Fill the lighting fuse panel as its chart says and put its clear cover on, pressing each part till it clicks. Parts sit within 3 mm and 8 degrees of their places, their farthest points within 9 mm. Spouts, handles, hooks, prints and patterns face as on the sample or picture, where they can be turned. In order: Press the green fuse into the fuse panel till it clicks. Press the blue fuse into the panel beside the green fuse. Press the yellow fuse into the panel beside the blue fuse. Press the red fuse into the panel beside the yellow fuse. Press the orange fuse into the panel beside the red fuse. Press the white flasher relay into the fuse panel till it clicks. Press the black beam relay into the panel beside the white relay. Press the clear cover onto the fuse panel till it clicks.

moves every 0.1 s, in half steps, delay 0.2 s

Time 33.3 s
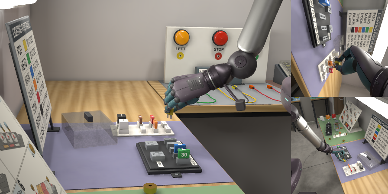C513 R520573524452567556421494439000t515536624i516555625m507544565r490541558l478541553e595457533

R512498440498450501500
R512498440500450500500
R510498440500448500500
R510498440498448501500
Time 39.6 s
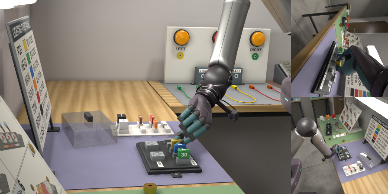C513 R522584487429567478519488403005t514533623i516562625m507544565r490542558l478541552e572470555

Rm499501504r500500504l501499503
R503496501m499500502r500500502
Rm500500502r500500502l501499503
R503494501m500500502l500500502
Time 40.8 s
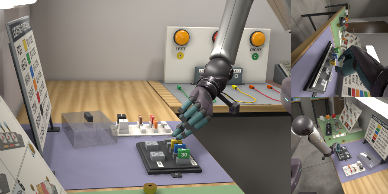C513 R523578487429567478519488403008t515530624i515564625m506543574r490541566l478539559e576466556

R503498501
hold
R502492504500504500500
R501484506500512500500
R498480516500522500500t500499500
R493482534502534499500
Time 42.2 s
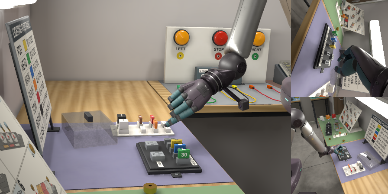C513 R517575506428567517468490406009t514529624i516564626m506543574r490541566l478539559e586459546

R480498568502554499500e513500470
R480498568502552499500
R481498570502552499500
R479498571504552498500
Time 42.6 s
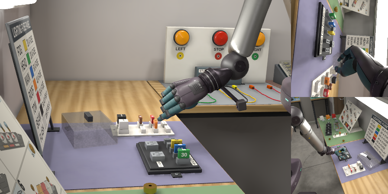C513 R514575518437568538442491419009t514529624i516564626m506543574r490541566l478539559e589459541

R478498569504552500500
R478498569504554498500
R478498569502554499500
R479498571502552499500
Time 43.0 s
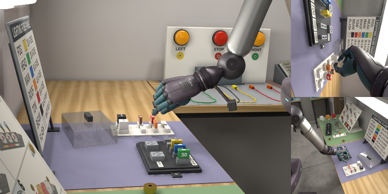C513 R511575529451567556421493439009t514529624i516564626m506543574r490541566l478539559e589460537

R478502569502552499500
R479506566502552499500
R484516551502546499500
R489524534503538501500
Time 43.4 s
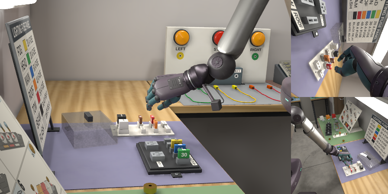C513 R508576541470567568407494465009t514529624i516564626m506543574r490541566l478539559e588462533

R496526515502526499500
R501518506
hold
hold
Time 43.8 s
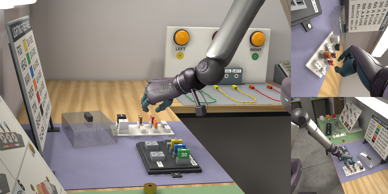C513 R507579545482567572402495481009t514529624i516564626m506543574r490541566l478539559e584466531

hold
hold
R501512502
R501526502t500505500i500494500
R501534502
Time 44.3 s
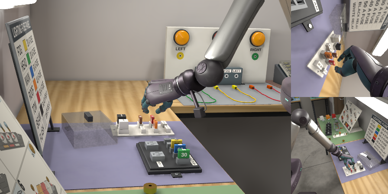C513 R507580545483566573402495482009t514529624i516564626m506543574r490541566l478539559e583467530

R503532501i500494499
R503520501t501504500i501493500
hold
Rt500504500i501494499
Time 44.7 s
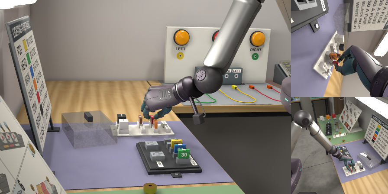C513 R507585545483566573402495482000t515535624i516557626m506543574r490541566l478539559e580471528

Rt501502499
Rt501506498i501492497m500500498r500500498l501500498
Rt501507497m500500497r500500497
R503492501t501508498i501492497m500500497l501500497
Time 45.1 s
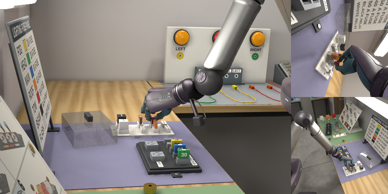C513 R507586545483566573402495482000t515535624i516554626m506543574r490541566l478539559e580471528

R503480501m500500497r500500497
R503464501501494502500t501507498m500500497r500500497l500500498
R503448503501484502500m500500497l500500498
R508442499500472500500m500500497r500500497l500501498
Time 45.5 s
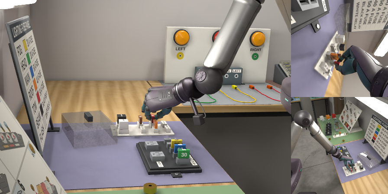C513 R507584545483567573402495482000t515536624i516554626m506543570r490540562l479539556e580470528

R510444489500460500500
R516456473500454500500m500500497r500501498l500501498
R522474457500450500500
R525488445500450500500
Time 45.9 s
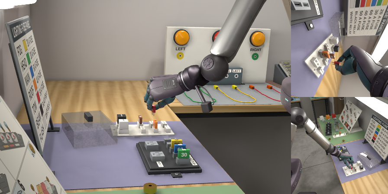C513 R508575543469566568407494464000t515536624i516554626m506543566r490541559l479540553e588462534

R527496438498450501500m500501499r500501499l500501499
R525498438498450501500
R525500438498450501500
R525500438500450500500
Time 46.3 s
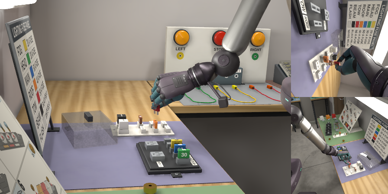C513 R511573533451566557421494439000t515536624i516554626m506544565r490542558l478541552e591458537

R525498438500450500500
R525498438500450500500
R525498438498448501500
R525500438498448501500
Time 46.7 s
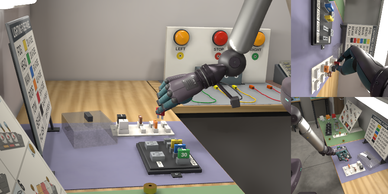C513 R514573522438566542440494420000t515536624i516554626m506544565r490542558l478541552e591457541

R524498441498448501500
R523498439497450499500e481504541
R523498439497450499500
R521498440500450500500
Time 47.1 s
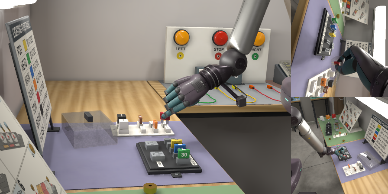C513 R517573511428566522465494406000t515536624i516554626m506544565r490542558l478541552e589457547

R521500440500448500500
R520504443500448500500
R517512451498450501500
R513522466498456501500
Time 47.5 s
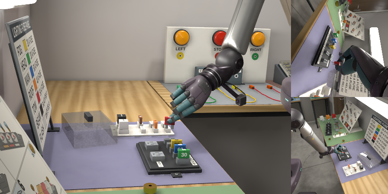C513 R520574500425566501493494400000t515536624i516554626m506544565r490542558l478541552e585459553

R509530481498464501500
R506528493498474501500
hold
hold
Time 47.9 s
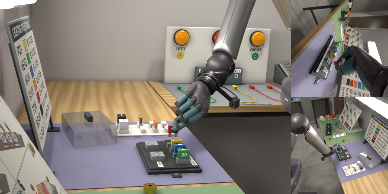C513 R521578495426566485514493401000t515536624i516554626m506544565r490542558l478541552e579464558

hold
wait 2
R503504501502498499500
R502508499
R502512499t502507498i501493498
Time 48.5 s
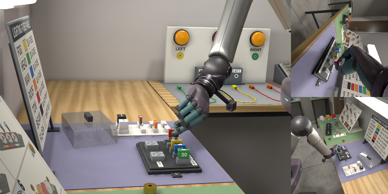C513 R521579495427566482517493402000t515536624i516554626m506544565r490542558l478541552e577465559

R502514499
hold
R503506501
hold
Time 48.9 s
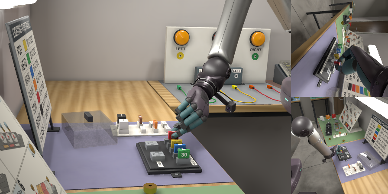C513 R521581495427566482518494402000t515536624i516554626m506544565r490542558l478541552e576466559

hold
R501504506495500498500t504515495i503484494m500500501l501500501
R500508511489500496500t505527488i505473486
R500514511489500496500t506534483i507466480m500500499
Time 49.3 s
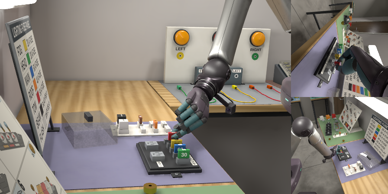C513 R521581494427566482518494402000t514536624i516554626m506544565r490542558l478541552e575466559

R500520511492500497500i507465479r499501499l500500499
R500526509t507532483
R500528509m500501499r500501498
hold
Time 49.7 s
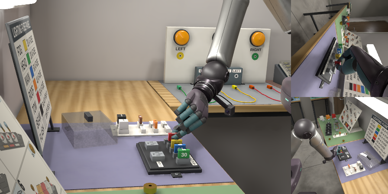C513 R521582495428566479518488402000t513538623i516554626m506544564r490542558l479541552e573468561

Rt507530484i508464478
hold
hold
R502504504
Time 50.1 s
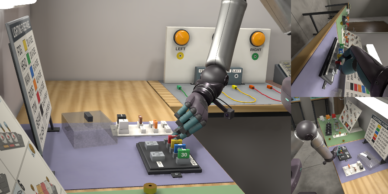C513 R521584495428565477519487403000t512540622i516555626m506545563r490543556l478541551e571470561

R503494501
R503492501
R503494501
hold
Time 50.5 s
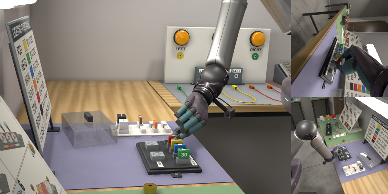C513 R521584495428566478518487402000t513539623i516554626m506545563r490543556l478541551e572470561

hold
Rt502517494i503481492
R501498502t499500500i500500501
Rt499498500i498502500
Rt498496499i495504499
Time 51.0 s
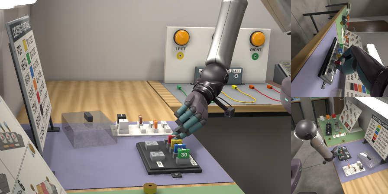C513 R521583495428566478518488402000t514539623i518554626m506545563r490543556l478541551e572469561

Rt500493500i497509499m500499503r500499502l500499502
R501500502t501492501i498511498m500498506r500497503l500499504
Rt501496501i498507499m500499506r500498506l500499503
Ri500502500m500501504r500499503l501499505
